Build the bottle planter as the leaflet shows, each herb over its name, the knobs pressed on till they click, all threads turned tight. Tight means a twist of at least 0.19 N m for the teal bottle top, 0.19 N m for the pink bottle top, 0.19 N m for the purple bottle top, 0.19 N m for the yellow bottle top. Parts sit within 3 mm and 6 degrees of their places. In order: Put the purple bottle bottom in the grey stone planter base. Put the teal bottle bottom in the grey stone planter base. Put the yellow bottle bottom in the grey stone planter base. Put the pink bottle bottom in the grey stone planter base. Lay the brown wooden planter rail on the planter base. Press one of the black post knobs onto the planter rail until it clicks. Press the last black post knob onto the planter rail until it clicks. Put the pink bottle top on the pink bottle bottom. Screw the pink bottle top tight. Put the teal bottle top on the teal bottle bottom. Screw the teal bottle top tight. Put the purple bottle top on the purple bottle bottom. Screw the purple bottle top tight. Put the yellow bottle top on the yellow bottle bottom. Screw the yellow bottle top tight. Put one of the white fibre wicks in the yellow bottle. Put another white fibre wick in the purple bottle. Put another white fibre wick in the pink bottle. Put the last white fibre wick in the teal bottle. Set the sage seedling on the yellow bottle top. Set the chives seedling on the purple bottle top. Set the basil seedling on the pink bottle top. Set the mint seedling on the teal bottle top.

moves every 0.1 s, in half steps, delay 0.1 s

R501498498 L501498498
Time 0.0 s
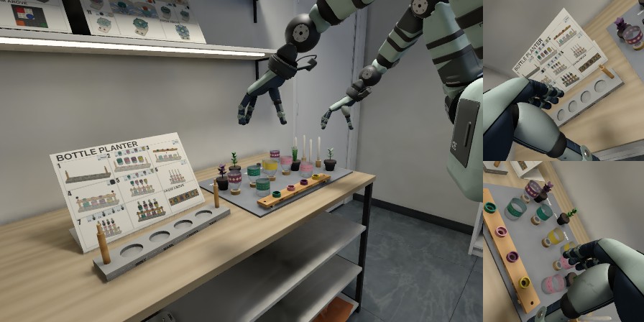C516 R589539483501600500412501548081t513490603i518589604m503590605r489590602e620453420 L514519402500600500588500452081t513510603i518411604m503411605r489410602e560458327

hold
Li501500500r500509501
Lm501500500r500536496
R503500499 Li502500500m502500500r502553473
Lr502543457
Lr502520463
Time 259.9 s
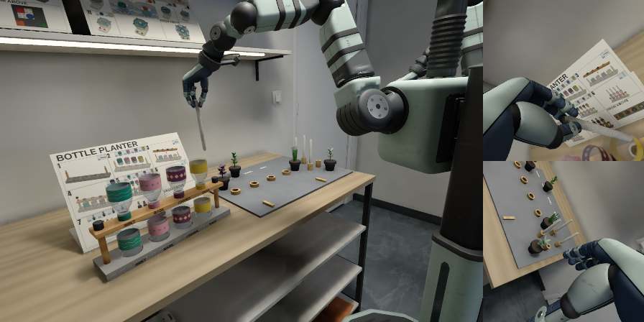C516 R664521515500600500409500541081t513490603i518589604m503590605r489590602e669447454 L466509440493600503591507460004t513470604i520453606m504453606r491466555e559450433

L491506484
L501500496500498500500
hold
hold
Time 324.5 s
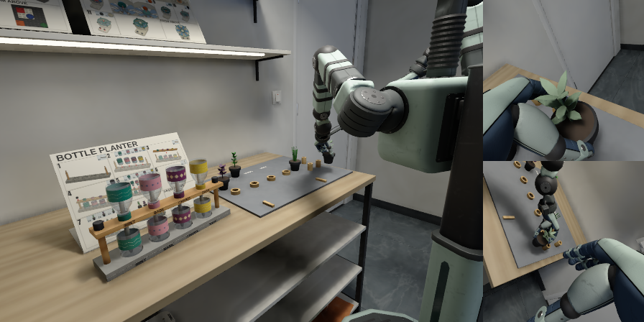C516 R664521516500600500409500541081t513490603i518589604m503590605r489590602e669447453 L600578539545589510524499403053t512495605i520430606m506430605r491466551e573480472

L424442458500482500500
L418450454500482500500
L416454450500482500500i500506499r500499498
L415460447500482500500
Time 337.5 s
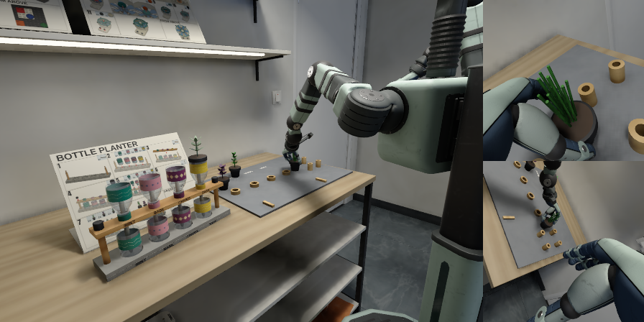C516 R664521516500600500409500542081t513490603i518589604m503590605r489590602e669447453 L563590548540589523550500413057t513496605i520426606m505427605r491466555e571491478

Lt500501500i500504500m501500500
L499498497498498499500i500504500m500499500
Li500499500m499500500
L501498498500500500500t500495500i500501500m499503500
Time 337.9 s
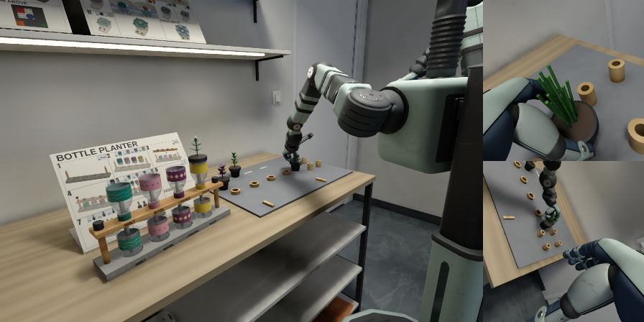C516 R664521516500600500409500541081t513490603i518589604m503590605r489590602e669447453 L563590548540589522550499414056t513498605i520430606m506428605r491466555e571491478

Lt500490500i500503500m500505499r500499498
Lt500488500i500505500m500506499r500500497
Lm500506499
Lt500489500i499506500m500507499r500500498
L497498498r500500498
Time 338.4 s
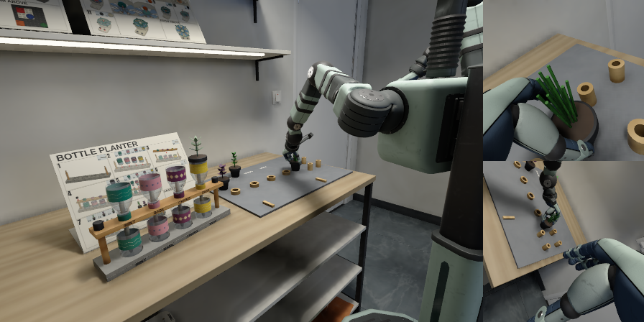C516 R664521516500600500409500541081t513490603i518589604m503590605r489590602e669447453 L563590548540589522550499414053t513495605i520430606m505430605r491466552e571491478

Lr500500498
Lr500500498
hold
Lt501488499r500499498
L499496497
L499470494500496500500
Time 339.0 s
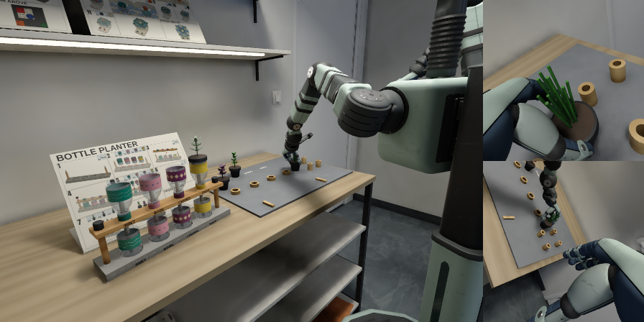C516 R664521516500600500409500541081t513490603i518589604m503590605r489590602e669447453 L563590548540589522550499414053t513495605i520430606m505430605r491466549e571491478

L496438492500494500500r500499499
L485422480500490500500
L470422462500488500500
L457428446500484500500
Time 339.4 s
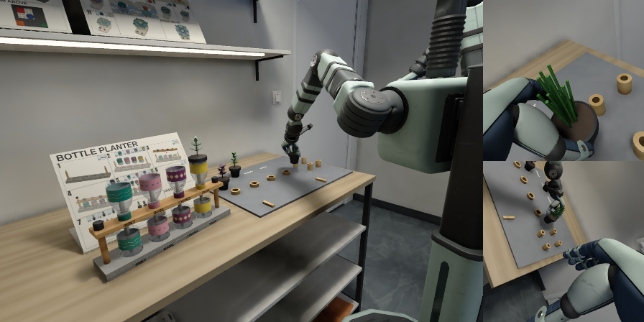C516 R664521516500600500409500541081t513490603i518589604m503590605r489590602e669447453 L561578545539589524555499417053t513495604i520430606m505430605r491464548e572482474

L446432437500484500500
L441436431500484500500
L439440429500484500500
L439444427500482500500e492454451
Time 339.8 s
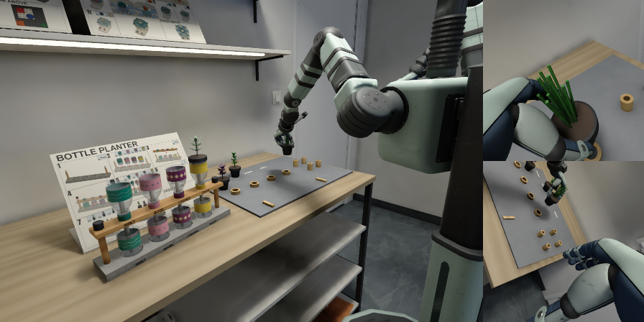C516 R664521516500600500409500541081t513490603i518589604m503590605r489590602e669447453 L549564532535589529565499424053t513495604i520430606m505430605r491464548e571468463

L439444427500482500500
L440444428500484500500
L439446427500484500500
L437448425500484500500
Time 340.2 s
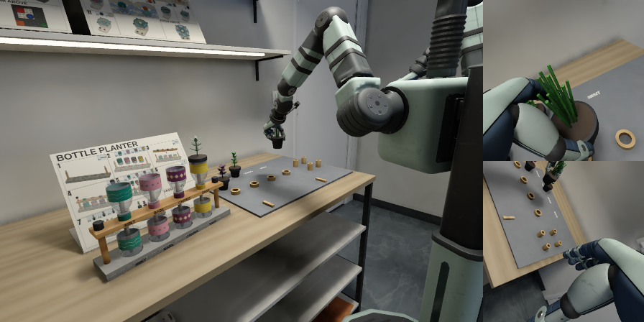C516 R664521516500600500409500541081t513490603i518589604m503590605r489590602e669447454 L535552517531589534574500433053t513495604i520430606m505430605r491464548e569458451

L437448425500484500500
L437448425498484499500
L437450425498482499500e512482462
L439450427500482500500e528492490
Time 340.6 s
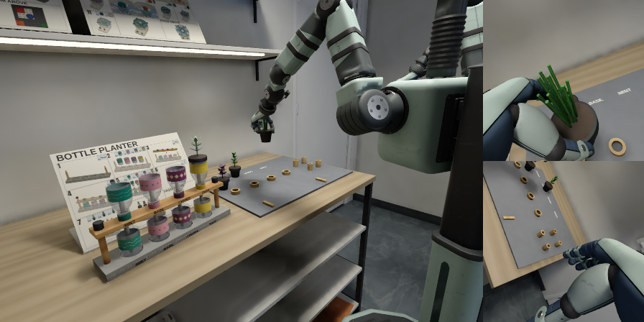C516 R664521516500600500409500541081t513490603i518589604m503590605r489590602e669447454 L521541501527589537582499443053t513495604i520430606m505430605r491464548e566451437

L439450427499484502500e529498503
L439452427499484502500e517502507
L437452425500484500500e507504512
L437454425500484500500e497506515
